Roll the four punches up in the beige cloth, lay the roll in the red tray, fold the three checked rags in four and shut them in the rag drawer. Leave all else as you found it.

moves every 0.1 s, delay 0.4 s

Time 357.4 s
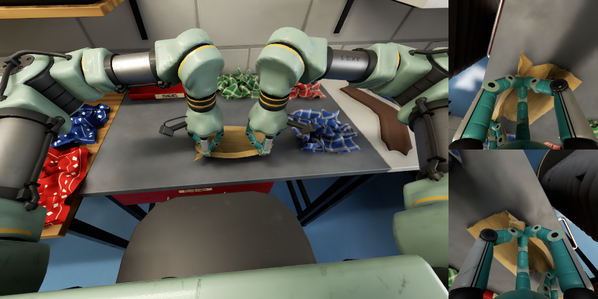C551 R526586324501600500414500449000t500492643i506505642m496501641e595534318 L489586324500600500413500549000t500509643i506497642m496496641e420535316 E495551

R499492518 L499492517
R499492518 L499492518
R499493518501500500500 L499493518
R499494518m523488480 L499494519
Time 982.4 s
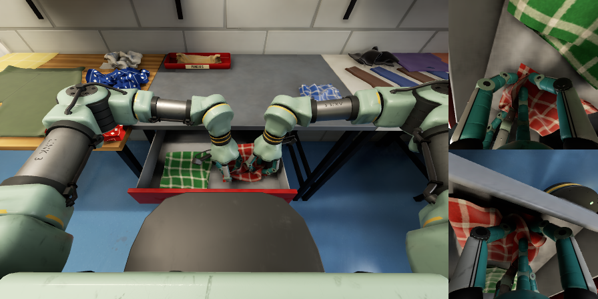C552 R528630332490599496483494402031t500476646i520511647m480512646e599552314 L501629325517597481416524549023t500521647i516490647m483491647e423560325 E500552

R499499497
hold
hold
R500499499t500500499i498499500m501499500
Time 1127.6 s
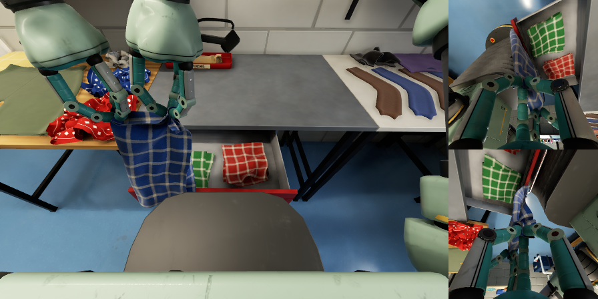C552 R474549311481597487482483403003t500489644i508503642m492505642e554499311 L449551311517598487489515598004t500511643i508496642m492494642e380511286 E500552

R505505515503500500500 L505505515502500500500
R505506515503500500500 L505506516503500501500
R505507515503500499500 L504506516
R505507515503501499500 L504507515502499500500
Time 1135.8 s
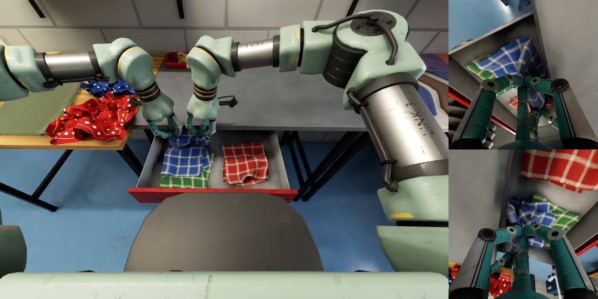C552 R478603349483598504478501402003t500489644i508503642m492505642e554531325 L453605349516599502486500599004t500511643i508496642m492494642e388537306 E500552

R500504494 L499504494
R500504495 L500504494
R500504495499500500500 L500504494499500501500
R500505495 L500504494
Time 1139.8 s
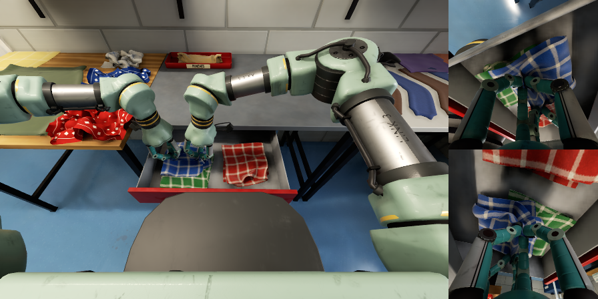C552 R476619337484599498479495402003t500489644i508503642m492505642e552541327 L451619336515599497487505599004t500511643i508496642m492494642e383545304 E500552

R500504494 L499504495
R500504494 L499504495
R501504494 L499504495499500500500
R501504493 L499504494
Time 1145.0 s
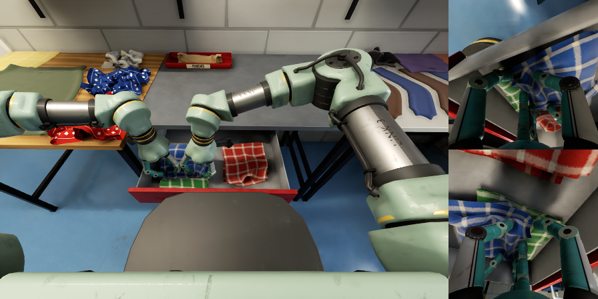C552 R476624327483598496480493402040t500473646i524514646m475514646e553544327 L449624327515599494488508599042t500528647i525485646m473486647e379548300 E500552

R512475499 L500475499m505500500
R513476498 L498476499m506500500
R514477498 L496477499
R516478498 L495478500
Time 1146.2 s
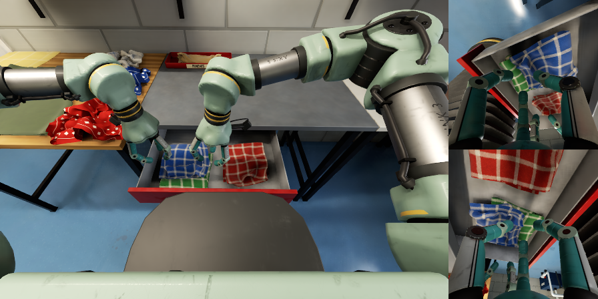C552 R488604326484599496480493402040t500472646i524514647m476514646e566530324 L445604328514599494487508599040t500528647i525486646m476486647e377536296 E500552

R522485497e521489491 L480485500
R523486496 L478486500
R523488496 L478487501
R517491497 L484490501
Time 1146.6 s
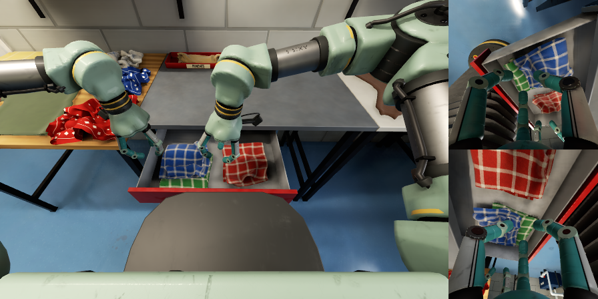C552 R495599325484599496480493402040t500472646i524514647m476514646e573526322 L440599328514599494487508599040t500528647i525486646m476486647e374534292 E500552

R510495498 L491494500
hold
hold
L501499499
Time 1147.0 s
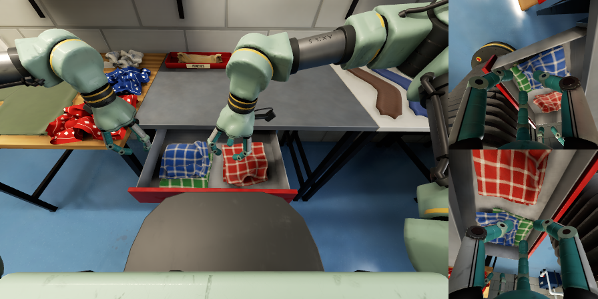C552 R502595324484599497480493402040t500472646i524514647m476514646e580523319 L433595328514599494487508599040t500528647i525486646m476486647e371533287 E500552

hold
B497500500
B487498500
B472496500
B458494500
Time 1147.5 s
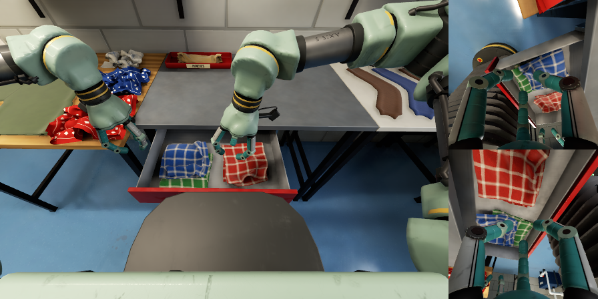C552 R502594324484599496480493402040t500472646i524514647m476514646e581523318 L432595329513599494487508599040t500528647i525486646m476486647e370533287 E500552

B448493500
B442491501
B439491501
B441492500
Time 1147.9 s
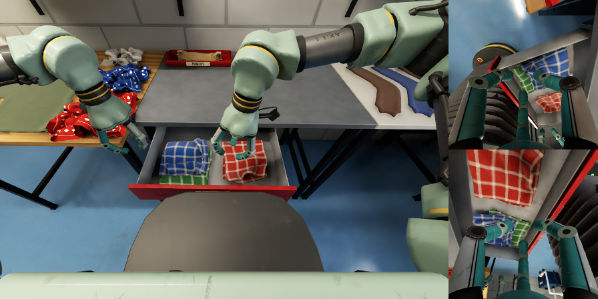C552 R503595319484599496480492402040t500472646i524514647m476514646e582522309 L433595323513599493487508599040t500528647i525486646m476486647e372532277 E500552

B447493500
B456493500
B467495500
B482497500
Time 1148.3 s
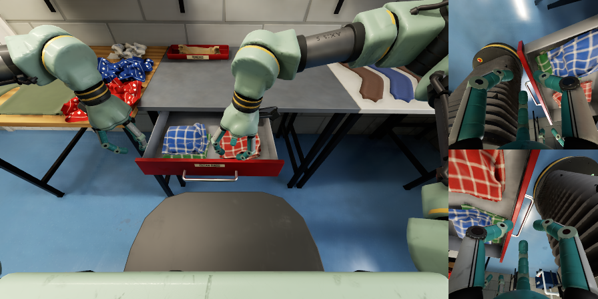C551 R506592316484599497478493403040t500472646i524514647m476514646e584520307 L436592322513599494489508599040t500528647i525486646m476486647e374530279 E500552

hold
R500500502499500500500
hold
hold
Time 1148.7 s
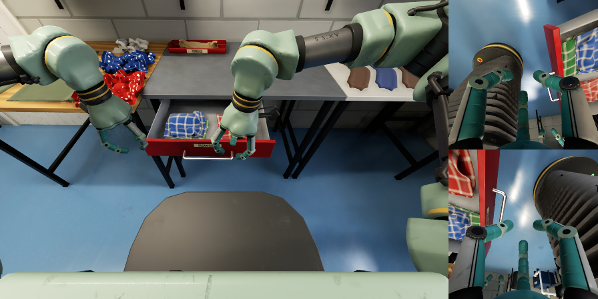C552 R506591321484599497480493402040t500472646i524514647m476514646e584520316 L435591326513599494487507599040t500528647i525486646m476486647e374530284 E500552

hold
hold
hold
hold
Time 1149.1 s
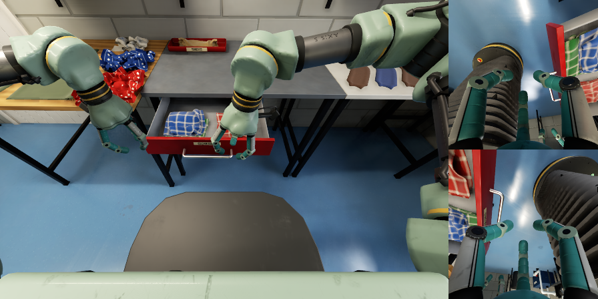C552 R505592323484599495480492402040t500472646i524514647m476514646e583520317 L435592328513599494487508599040t500528647i525486646m476486647e373530285 E500552

hold
hold
hold
R509497498t500499500i501500500m499500500 L509501499503495500500
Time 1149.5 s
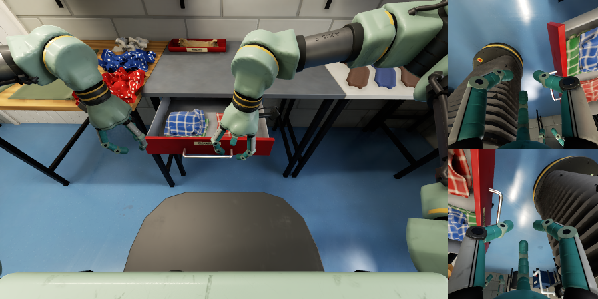C552 R507591323484599496480493402040t500472646i524514647m476514646e585520318 L436592327513599494487508599040t500528647i525486646m476486647e375530285 E500552

R518496497t500498500i502501500m498501500 L518504500505490499500
R525495497 L525507499507486498500
R527495496t500498500i502501500m498501500 L528507499508485498500
R527495496 L528508499509484498500
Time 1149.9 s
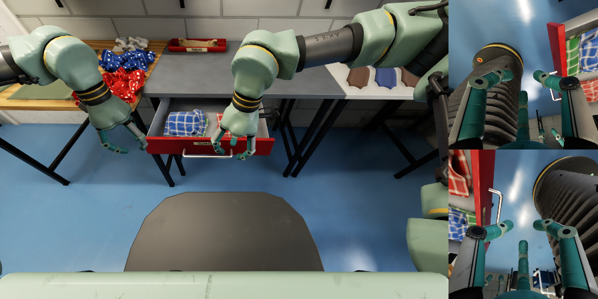C552 R507591323484599496480493402040t500472646i524514647m476514646e585520317 L436592327514599495486507599040t500528647i525486646m476486647e375530285 E500552

R527495496t500498500i502501500m498501500 L528508500509484498500
R527494496 L527508499509484498500
R527494496t500498500i502501500m498501500 L528508499508484498500
R527494496 L528508499508483498500
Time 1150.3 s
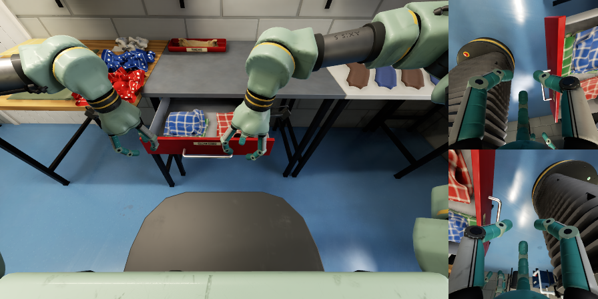C552 R515590322484599496480493402045t500470647i526515647m474515646e593520314 L445594328515599506470499595040t500528647i525486646m476486647e376532288 E500552

R527494496t500498500m498501500 L528508499509483498500
R527495496i501501500 L528508500509483498500
R527495496t500498500i502501500 L527508500509483498500
R526495496 L527508500509484498500e529503526
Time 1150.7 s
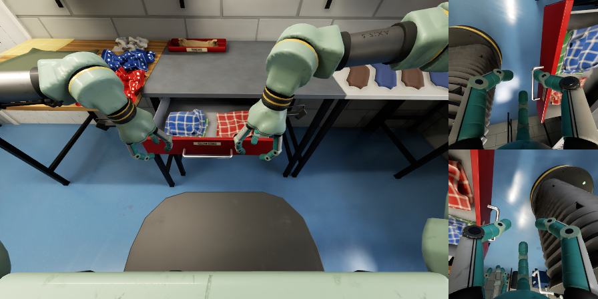C552 R524588321484599496480493402049t500468647i528516647m472516646e601519310 L453598328515597518453491588040t500528647i525486646m476486647e380534293 E500552

R526494496t500498500i502501500m498501500 L527508500509484498500e532503527
R526494496 L528508499509484498500e535502528
R527494496t500498500m498501500 L528508499508483498500
R527495496i501501500 L528508499508483498500
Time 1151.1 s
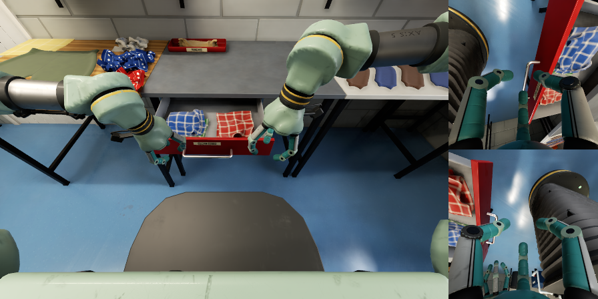C552 R532587321484599496480493402052t500465647i530517647m471517646e609520304 L462601329512595530437484576040t500528647i525486646m476486647e387535301 E500552

R526494496t500498500i502501500m498501500 L527508500509484498500i500499501m499500500
R526495496t500499500m499501500 L527508499509484498500
R524495496 L526508499508485498500i500499500
R518496497 L519505499506489499500
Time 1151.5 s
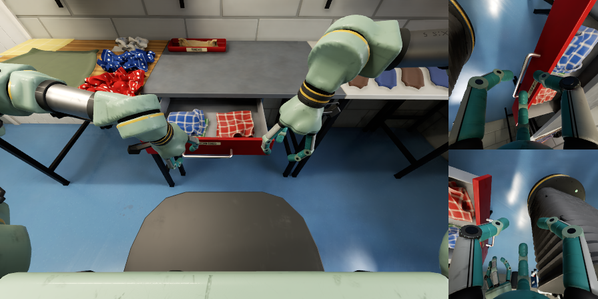C552 R541585320484599496480493402056t500463647i531518647m469518647e616520298 L471603330507591540424479561040t500528647i525486646m476486647e398536310 E500552

hold
hold
hold
hold
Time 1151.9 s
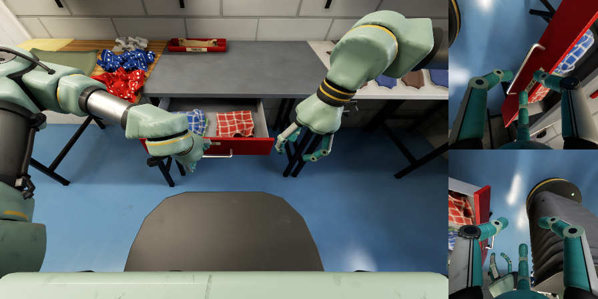C552 R549584319484599496480493402059t500463647i533519647m468519647e622521292 L479606330501587549414475545041t500528647i525485647m475486647e413538318 E500552

hold
L500499499
hold
R498498500 L499500500
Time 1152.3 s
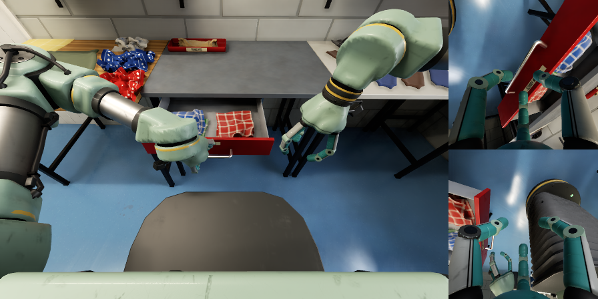C551 R550582320484599496479493403059t500463647i533519647m468519647e623519292 L480605332501586550414475545041t500528647i525485646m475486647e415536321 E500552

L498500500
hold
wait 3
L500500499
L501502500
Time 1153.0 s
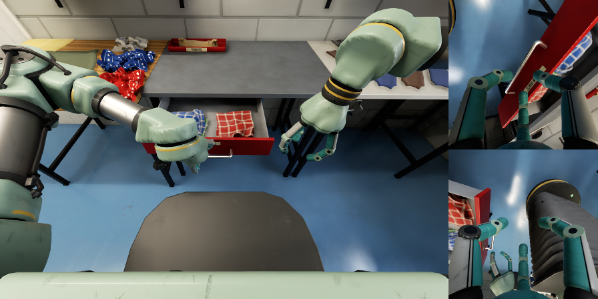C551 R550582320484599496479493403059t500463647i533519647m468519647e622519292 L480605332501587550414475545041t500528647i525485646m475486647e415536321 E500552

L501504501
L501505502
L501506502
L501506502
L502506502
L502505502
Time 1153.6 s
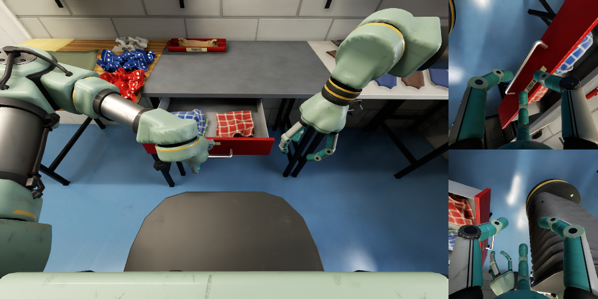C551 R550582320484599496479493403059t500463647i533519647m468519647e622519292 L480606333501587550414475545041t500528647i525485646m475486647e415537322 E500552

L501505502
L501505502i500501500m501500500
L501506502
L501506502
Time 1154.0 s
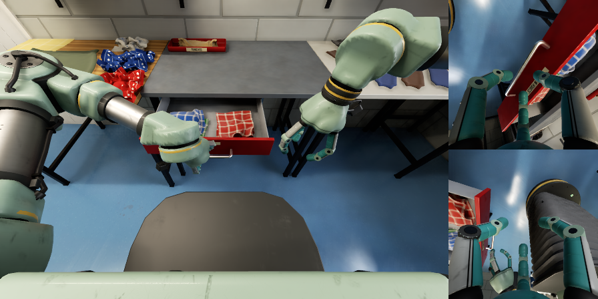C551 R550582320484599496479493403059t500463647i533519647m468519647e622519292 L481608334500587550414475545041t500528647i525485646m475486647e416539322 E500552

L501506502
L501506503
L501506503
L500505502
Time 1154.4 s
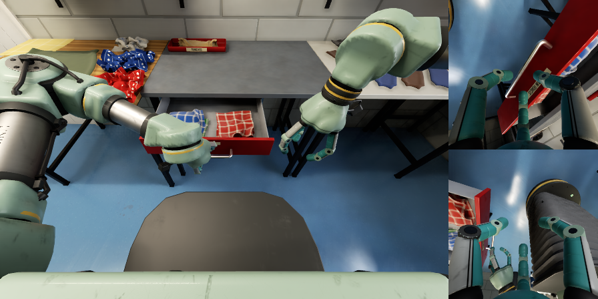C551 R550582320484599496479493403059t500463647i533519647m468519647e622519292 L481610334501587550414475545041t500528647i525486646m476486647e416541322 E500552

L500505502
L500505502
L500506503
L501506503i499500500
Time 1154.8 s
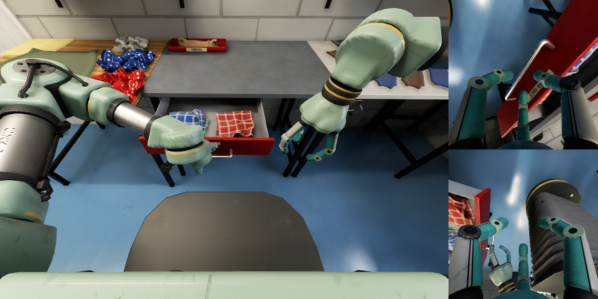C551 R550582320484599496479493403059t500463647i533519647m468519647e622519292 L482613336501587550414475545040t500528647i525486646m476486647e417543323 E500552

L500506503
L500505502
L500505502
L500505503
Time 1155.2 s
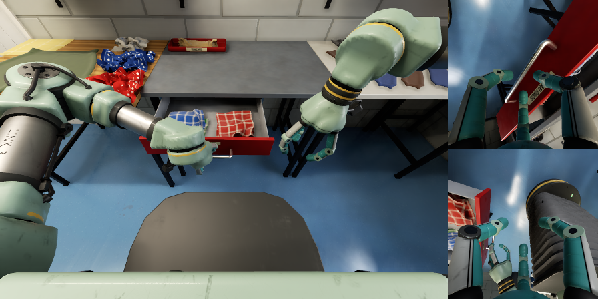C551 R550582320484599496479493403059t500463647i533519647m468519647e622519292 L482615337500587550414475544040t500528647i525486646m476486647e417545323 E500552

L500506503
L500506503
L500506502e499503500
L500505502
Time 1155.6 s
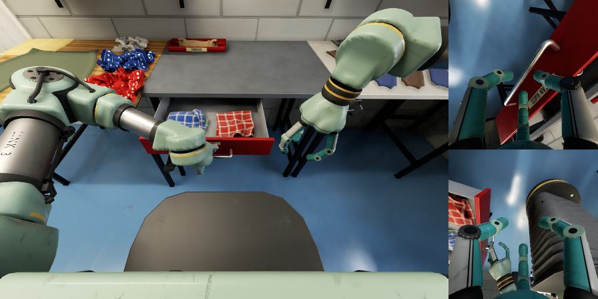C551 R550582320484599496479493403059t500463647i533519647m468519647e622519292 L482617338501587550414475545040t500528647i524486646m476486647e417546323 E500552

L499505503
L499505503t500499500
L499505503
L500505503
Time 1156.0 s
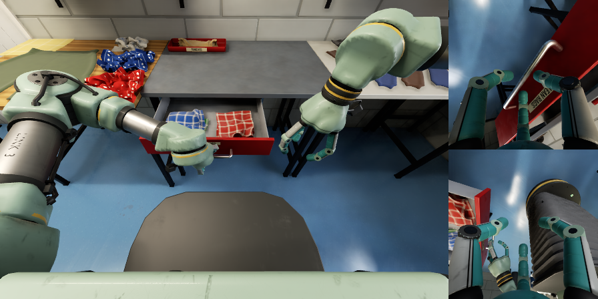C551 R550582320484599496479493403059t500463647i533519647m468519647e622519292 L483619339501587550414475545040t500528647i524486646m476486647e417548323 E500552

L499506503
L499506503m501500500
L499505502t500499499
hold
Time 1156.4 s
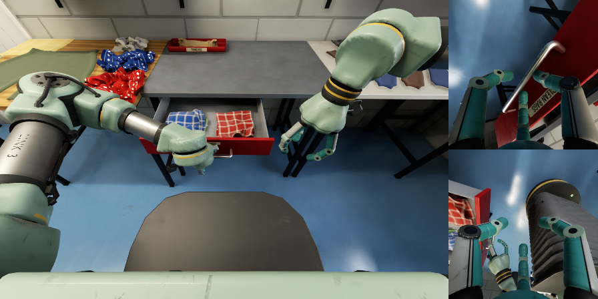C551 R550582320484599496479493403059t500463647i533519647m468519647e622519292 L482621340501586550414475544039t500528647i524486646m476486647e417549323 E500552

Lm502500500
Lm501500500
hold
hold
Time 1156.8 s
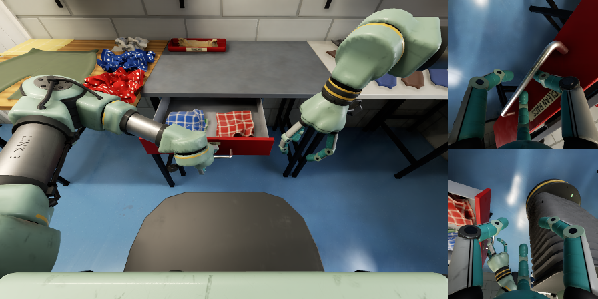C551 R550582320484599496479493403059t500463647i533519647m468519647e622519292 L482623342501587550414475545039t500527647i524486646m476486647e417550323 E500552

Lt500492500i493504500m508504500
Lt500497499i496502498m505503498
Lt500491496i488507495m513507494
Lt500485494i482510491m520511490
Lt500481493i480511490m522512488
Lt500484493i484509491m520510489
Lt500487493i483510489m518507489
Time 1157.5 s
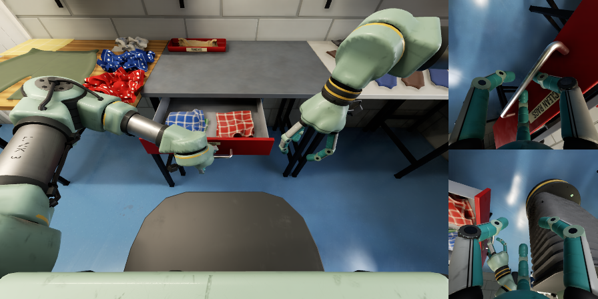C552 R547585318484599496479493403059t500463647i533519647m468519647e620522290 L480626340501586550414475545031t500525646i519489645m480489646e414553321 E500552

Lt500489494i482511488
L500497498t500488494i480512487m516505490
Lt500488494
Lt500488494i480512486m516506490
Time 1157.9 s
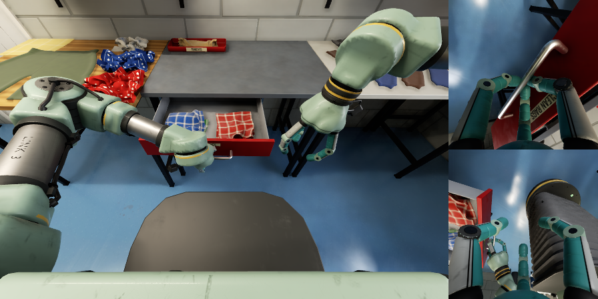C552 R547585318484599496479493403059t500463647i533519647m468519647e620522290 L480627340501587550414475545004t500511642i511493642m493500640e414553321 E500552

Lt500488494m516507490
Li481511486m517507489
L500495500t500487493m517508489
L500495503i481512486m517508488
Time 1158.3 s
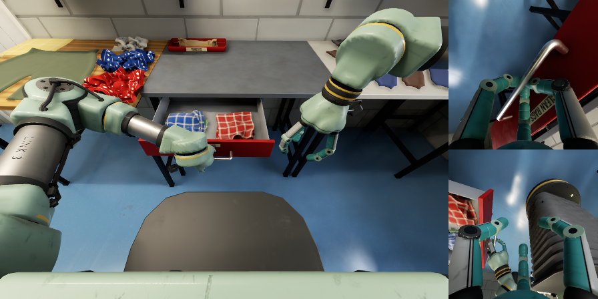C552 R547585318484599496479493403059t500463647i533519647m468519647e620522290 L480627340500587550414475545000t500508641i507495642m495499640e414554321 E500552

L500494506m517509488
L501494510t500487492i481512485m517510487
L501494514t500487492
L501494518m517511487
L500494521t500487492
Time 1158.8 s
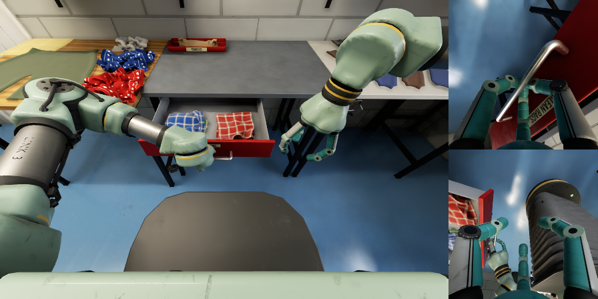C552 R548584318484599496480493402059t500463647i533519647m468519647e621521291 L480626340500587550414475544000t500507642i506496642m497497641e415553320 E500552

L500499496500500500500
L499499490t500486492
hold
Li481511485m518510486
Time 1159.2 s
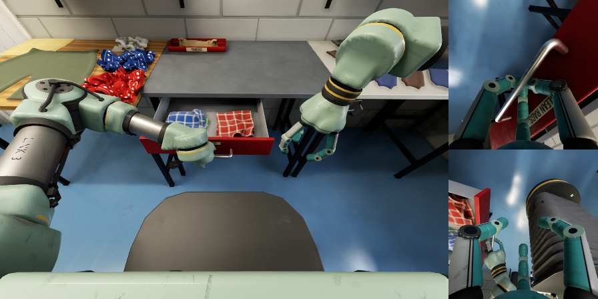C552 R548584319484599496480493402059t500463647i533519647m468519647e621521291 L481626345500587550414475544000t500507642i506496642m497497641e414553320 E500552

Li482511485
Li481511485
L499498498t500504504i507496504m495497505
L500498500t500503504m496497505
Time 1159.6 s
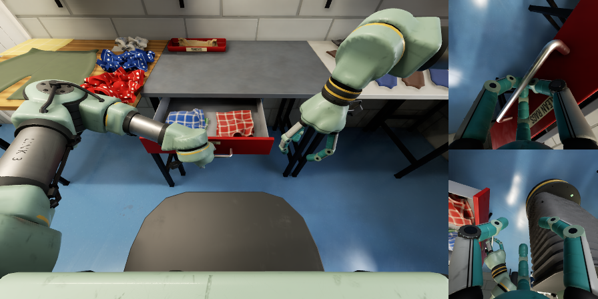C552 R547585318484599496479493403059t500463647i533519647m468519647e620522290 L480628343500587550414474545000t500508643i505497642m496498641e414555321 E500552

L499498503t500501503m498498504
L499499508t500496501m501500502
L499499512t500495500m503502501
L500499498i499500500m503502500
Lt500490494i487508493m513508491
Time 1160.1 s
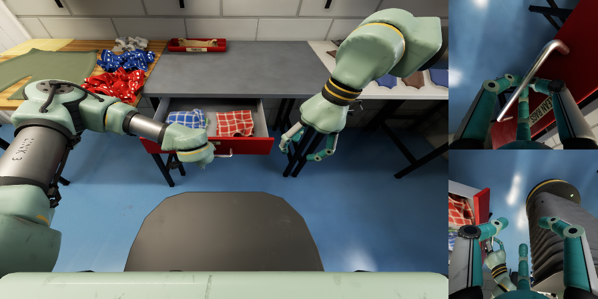C552 R547585318484599496479493403059t500463647i533519647m468519647e620522290 L480627343500587550414475545005t500511647i511494646m492496646e414555321 E500552

Lt500481488i476514484m523514481
Lt500477484i473516479m528517475
Li475514480
Lt500483488i480511485m522514481
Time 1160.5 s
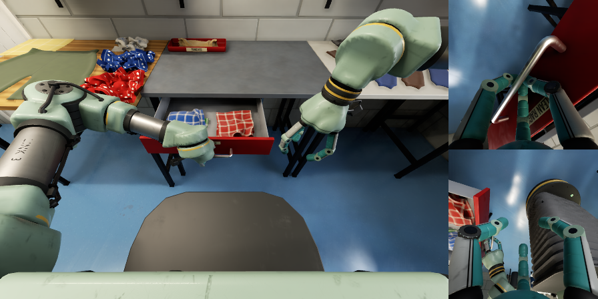C552 R547585318484599496479493403059t500463647i533519647m468519647e620522290 L480627345500587549414475545000t500507647i509495645m495496647e413555321 E500552

L499498501t500489493i488507492m515509489
L499498503t500496497i496503497m507504495
L499498507t500500499i501500500m502501498
L499499510
L500499513
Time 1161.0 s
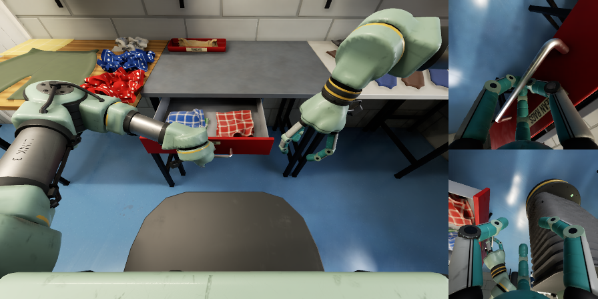C552 R547585318484599496479493403059t500463647i533519647m468519647e620522290 L480628344500587550414475545000t500506646i507497644m496496646e414555321 E500552

L500499515
L500498520t500500501i504498502m500501501
L500498523
L500498524t500499501m501502501
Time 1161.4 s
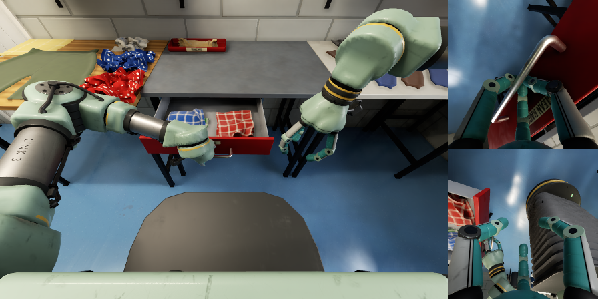C551 R550582320484599496479493403059t500463647i533519647m468519647e622519292 L482625348500587549414475545000t500507645i509496645m495495646e416553322 E500552

L500499524t500498498i494503497m505505496
L500499524t500489493i482510489m516511487
L500499524t500481487i473515480m525517477
L500498524t500480487i474514480m526517477
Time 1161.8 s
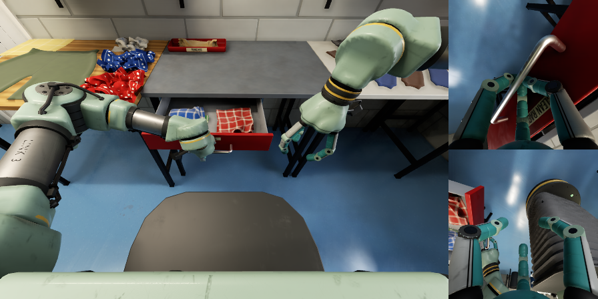C552 R549584319484599496480493402059t500463647i533519647m468519647e622521292 L482627353499587549414475544002t500506646i512494647m494494647e415555320 E500552

L500498524m525518478
L500498523
L500498524
L500498524
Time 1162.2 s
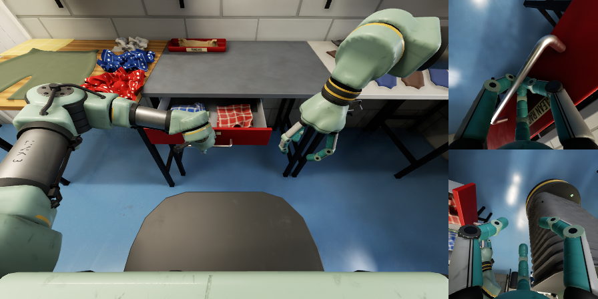C552 R549584319484599496480493402059t500463647i533519647m468519647e622521292 L482627361499587549414475544000t500505644i508497644m497495645e416556320 E500552

L500498524
L501498524
L500498523
L500497524
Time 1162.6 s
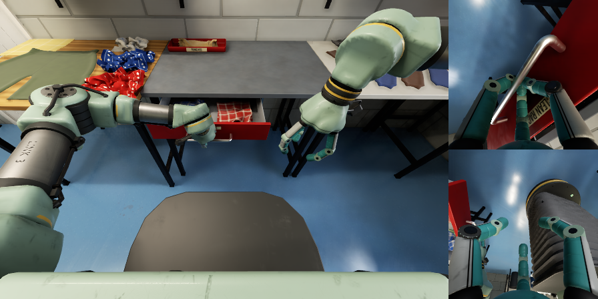C551 R550582320484599496479493403059t500463647i533519647m468519647e622519292 L483625370500587549414475545000t500504644i508497644m497495645e417555323 E500552

L500497524
L500497524
L500497524
L500497523
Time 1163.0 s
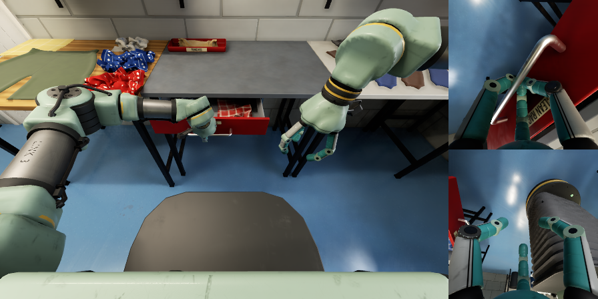C551 R550582320484599496479493403059t500463647i533519647m468519647e622519292 L483625377500587549414475545000t500504644i508497644m497495645e419556323 E500552

L500497524
L500498524
L500498524
L500498522
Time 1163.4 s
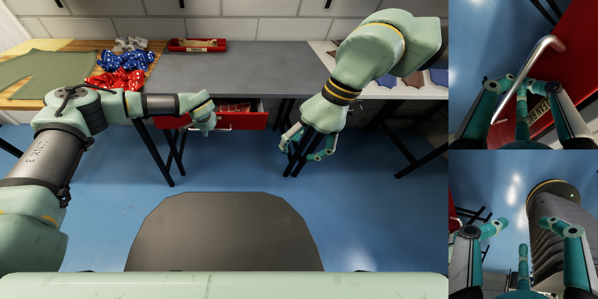C551 R550582320484599496479493403059t500463647i533519647m468519647e622519292 L483625385500587549414475545000t500504644i508497644m497495645e422557324 E500552

L500497520
L500497518
L500497517
L500498515
